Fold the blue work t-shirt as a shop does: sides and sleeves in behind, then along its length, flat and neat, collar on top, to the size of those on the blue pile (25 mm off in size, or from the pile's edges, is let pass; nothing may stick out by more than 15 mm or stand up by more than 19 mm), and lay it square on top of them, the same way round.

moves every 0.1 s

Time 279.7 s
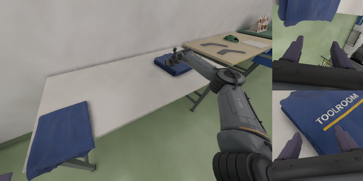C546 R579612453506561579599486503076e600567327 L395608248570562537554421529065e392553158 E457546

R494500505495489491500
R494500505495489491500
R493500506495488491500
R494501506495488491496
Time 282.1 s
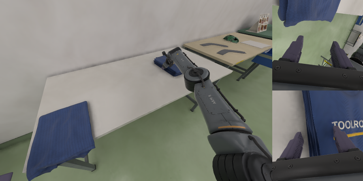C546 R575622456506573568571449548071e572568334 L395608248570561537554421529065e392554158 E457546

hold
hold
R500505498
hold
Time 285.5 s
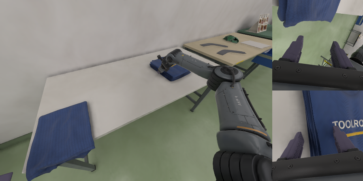C545 R561622438507573568571449548070e596563328 L395608248570561537554421529065e392554158 E457546

R489505484
R489505483
R489505483
R488505483497501500500
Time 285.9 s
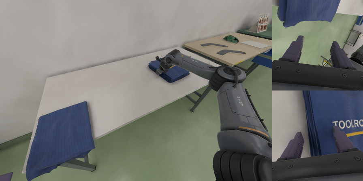C545 R557622432507573568571449548070e598563327 L395608248570561537554421529065e392554158 E457546

R488505482
R487504482
R488505482
R488505481
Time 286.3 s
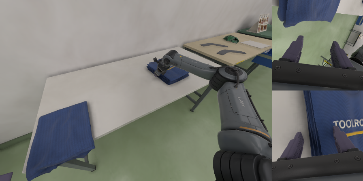C545 R552622425508574567571449548070e599563327 L395608248570561537554421529065e392554158 E457546

R487505480497500501500
R486505480
R486505481
R486505480497501501500
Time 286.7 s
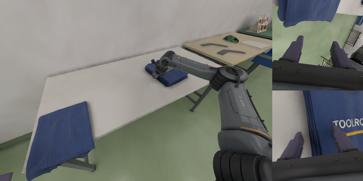C545 R547622418508574566571449548070e599562326 L395608248570561537554421529065e392554158 E457546

R486505479
R485505479
R485505479498500500500e495495501
R485505479497500500500
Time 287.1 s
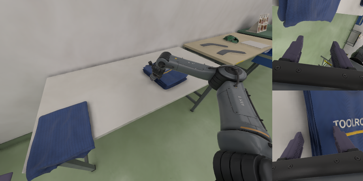C545 R541622410509575565571449548069e597561327 L395608248570561537554421529065e392553158 E457546

R486504480
R486504480498501501500
R486505480498501501500
R485505479
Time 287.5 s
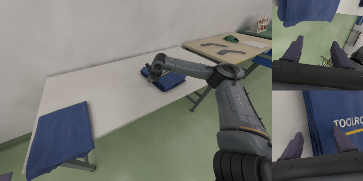C545 R535622403510576564572450548070e594560328 L395608248570561537554421529065e392553158 E457546

R485505479497500501500
R486504480497501500500e489492502
R486504480e488487501
R485503480e489485500
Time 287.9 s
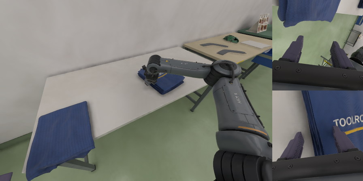C545 R529622395511577563571450548070e589556329 L395608248570561537554421529065e392553158 E457546

R486504479497500501500e489487500
R486504480e489492501
R487504481498501501500e487492501
R486504481498501501500e486488500
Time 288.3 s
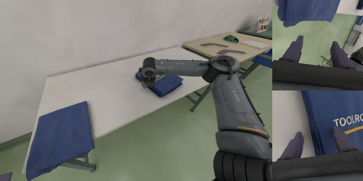C545 R524622387511577562572450549070e584551329 L395608248570561537554421529065e392553158 E457546

R487504481e487484498
R487503482e486485498
R488503482498501500500e486489499
R488503482e486489498
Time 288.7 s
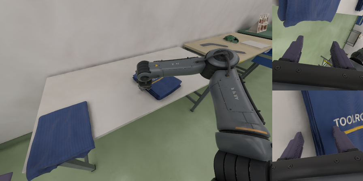C545 R519623381512578562572450549070e577545329 L395608248570561537554421529065e392553158 E457546

R488503482498500501500e486488497
R488503483497500501500e487489497
R489503484
R489504484498501501500e487493498
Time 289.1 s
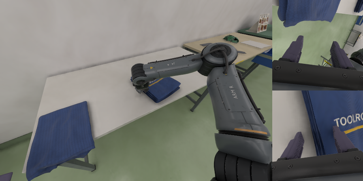C545 R514623374513579560572451549070e571540327 L395608248570561537554421529065e392553158 E457546

R489503485e485489496
R490503486e487491496
R490503486e490494497
R491503486498500501500e489493496
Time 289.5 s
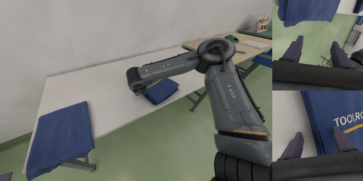C545 R510623369513579560572451549070e565536326 L395608248570561537554421529065e392553158 E457546

R491503487e489492496
R492503488e489493496
R492503489498501501500
R493503491
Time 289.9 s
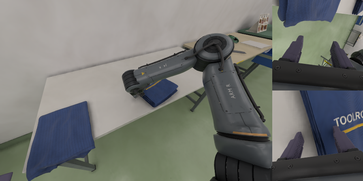C545 R507623364514579559572451549070e560533324 L395608248570561537554421529065e392553158 E457546

R496503493
R498503496
hold
hold
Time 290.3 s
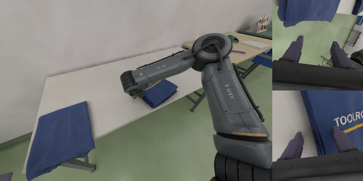C545 R506623363514580559572451549070e559533324 L395608248570561537554421529065e392553158 E457546

R497503495
R495504492
R493504489
R492504489498500500500
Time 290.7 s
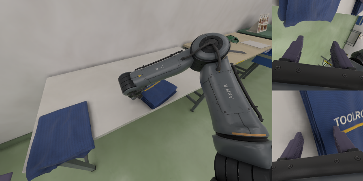C545 R504623361514579559572451549070e557532323 L395608248570561537554421529065e392553158 E457546

R491504489e491497497
R491503488e490493494
R490503487e489491493
R490503486498500501500e490493494
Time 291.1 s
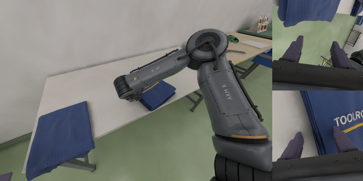C545 R500623356515580558572451549070e552529321 L395608248570561537554421529065e392553158 E457546

R489503486e491497496
R488503485498500501500e490499497
R488503484498500501500e489498497
R488503484498500501500e487494493
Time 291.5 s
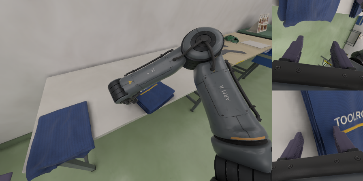C545 R496623351515581557572451550070e546528319 L395608248570561537554421529065e392553158 E457546

R487503484498500501500e486491489
R487503484498500501500e487493491
R488503483498500501500e488497494
R487503483497500501500e489499495
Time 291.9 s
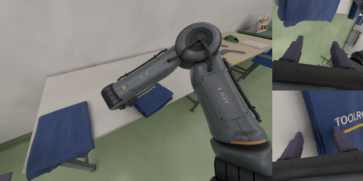C545 R491623345515581556571452551070e540525315 L395608248570561537554421529065e392553158 E457546

R487504482e487496491
R487504482e485492487
R486503483498500501500e486494489
R486503483e489499493
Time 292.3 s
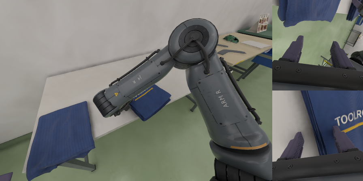C545 R487623339516582556571452551070e533522310 L395608248570561537554421529065e392553158 E457546

R486503483498500501500e490501495
R487503483498500501500e490501495
R487503483497500501500e491500494
R487503483e489497490
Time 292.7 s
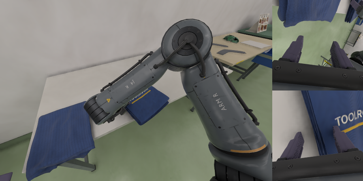C545 R481623332516583554571452552070e528522306 L395608248570561537554421529065e392553158 E457546

R487503484e488494486
R488503484e489495488
R488503484498500501500e491499492
R488503484
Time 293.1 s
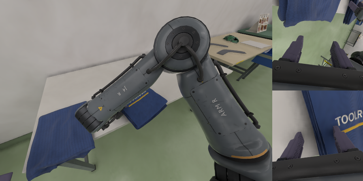C545 R476623326516583553571453552070e522520301 L395608248570561537554421529065e392553158 E457546

R489503485498499501500
R489503486498499501500
R489503486498500501500
R490503487
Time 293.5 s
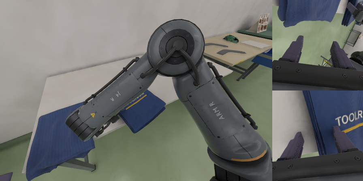C545 R472623321516583553570453553070e519521298 L395608248570561537554421529065e392553158 E457546

R491503488498500501500
R491503489
R492503489498500501500
R493503490
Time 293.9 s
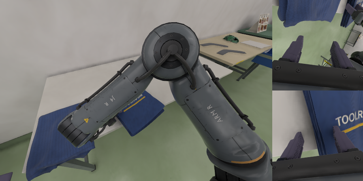C545 R470623317517584552570453553070e516522296 L395608248570561537554421529065e392553158 E457546

R495503493
hold
R498503498
hold
hold
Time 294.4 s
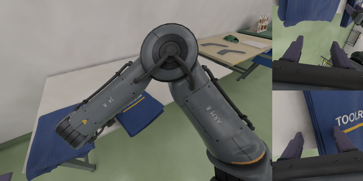C545 R469623317517584552570453553070e515522295 L395608248570561537554421529065e392553158 E457546

R498500498e503495498 L498500499
R498496498e504492495 L497501499
R497493498e504492496 L497501499
R498492498e504494498 L497502500
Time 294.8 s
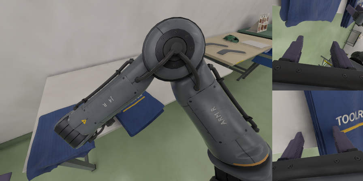C546 R468621316516585551571454554068e516520294 L394608248570561537554421529065e393553159 E457546

R498491500e504495498 L496502501500500501500
R498491500499500501500 L496503500
R498492498496502502500 L496502500
R497493497493503503500 L496502500499500500503
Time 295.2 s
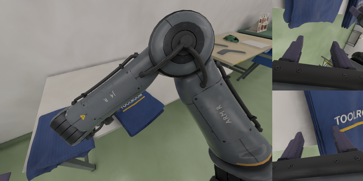C546 R468617315515587547573458554068e518518294 L392609248569562536555422529065e393553160 E457546

R496492497491504504500 L496503501
R496491495490504505500 L496503501500500501500
R495492492490504505500 L495503500
R494493490490505505500 L495502499
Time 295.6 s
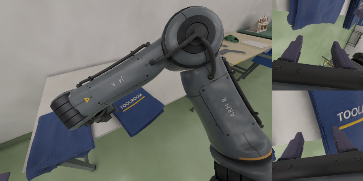C546 R465614312511594533579471555068e524517298 L390610248569563536556422529068e392552162 E457546

R493493489490505505500 L495503500
R493493488489505505500 L495503500500500501500
R492494487489505505500 L494503500
R492495487489505505500 L494503500499500501500
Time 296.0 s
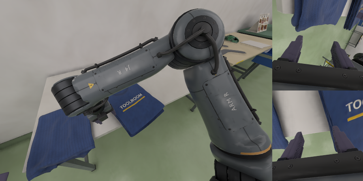C546 R462611307505598517584487552068e529518303 L388611248568563536556423529068e393552164 E457546

R492495487489505505500 L494503500
R493496487489505506500 L495503500
R493498488489504507500 L495503500
R494500488489503508500 L495504500500500501500
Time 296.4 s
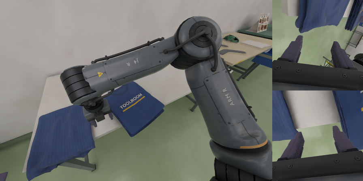C546 R459609302496600500588503547068e534521309 L385613248568564536557423530068e393551167 E457546

R494500489491502510500e521509517 L495504500
R494501490492501513500e525510518 L495503500
R495502490493500514500 L494503500499500501500
R495502490493500514500 L494503501
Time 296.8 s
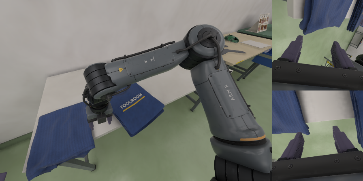C546 R456610297477597489586525544068e544526317 L383614248567565535558424530068e393550169 E457546

R495502491493500513500 L495502501
R495503491493500513500 L495503500
R496504491493500513500 L495503499
R496504491493500513500 L496503500
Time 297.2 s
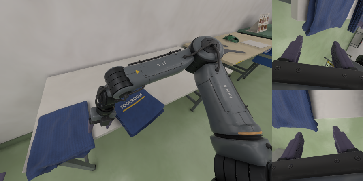C546 R454611293459589479579546540068e554535324 L381615248567565535558424530068e393550172 E457546

R496504492494500512500 L496503500500500501500
R496505492494500511500 L496502500
R496505492494500511500 L495501500
R497505493495500510500 L496502500499500501503
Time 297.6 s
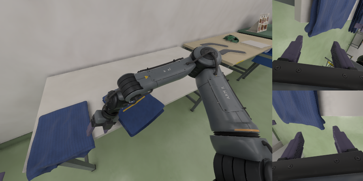C546 R453613289445578472570562536068e562544329 L379616248566566535559425531068e393550173 E457546

R498505494495499509500 L497503500
R498505495495499509500 L497502500
R498505495496500508500 L497501500
R497505496497501507500 L497501500
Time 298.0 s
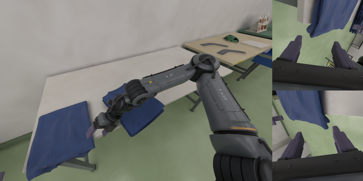C546 R451615287436569467561572532068e567551331 L378617248566567535559426531071e394550175 E457546

R498503497498500504500 L498501500
R500501499
hold
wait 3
E508505
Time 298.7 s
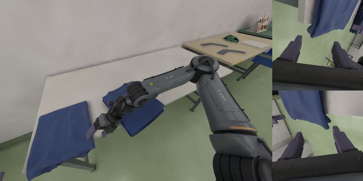C546 R451616287434567466560574531068e568553332 L377617248566567535559426531071e394550176 E457546

E531518
E559533
E575542
E568539
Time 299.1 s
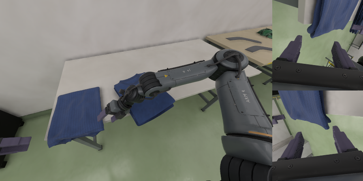C552 R463614296429567479564574519068e587551318 L383615273571567521564426519071e385548199 E468552

E544525
hold
hold
hold
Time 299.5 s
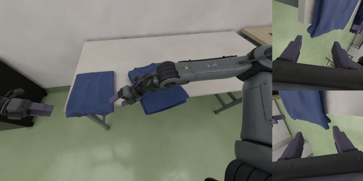C557 R474612303426567490566574509068e599549306 L391613291574567510566426509071e382546218 E477557

hold
hold
hold
R499502500500501501504 L501502500500500499500
R499504500500501501507e500500500 L501504500501499497503
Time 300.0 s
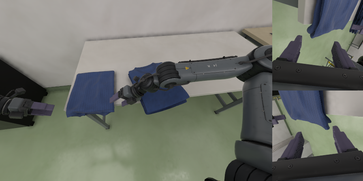C557 R474613303426566491566575508068e599550305 L391614292575566510565425509071e382546218 E477557

R499506500500502501500 L501506500501499496500
R498506499500502502510 L502507500500499496505
R497508499499502502500 L503506501501498495500
R497508500500502502504 L504507501501498495500
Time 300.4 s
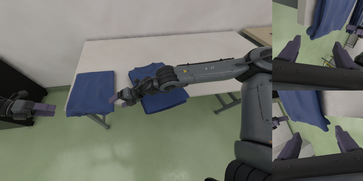C557 R472615302424565493564576506083e599551306 L392617292579560513559420509076e380551217 E477557

R495508499500502502500 L504508500501498495500
R495509499500503502504 L505508501501498494505
R495509499500503502500 L506508501501498494500
R494509499500503502500 L506507501501498494503
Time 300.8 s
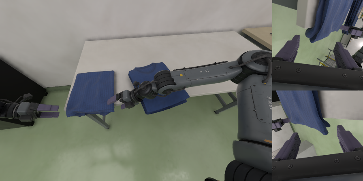C557 R470619302422562496562578503087e598554307 L395620292583553516552415510084e378557215 E477557

R493509499 L507507501501497493500
R492509499500500501500 L507507500501497493500
R491509499500500501500 L508507500501498495500
R491509500500500501500 L508506501501499497500
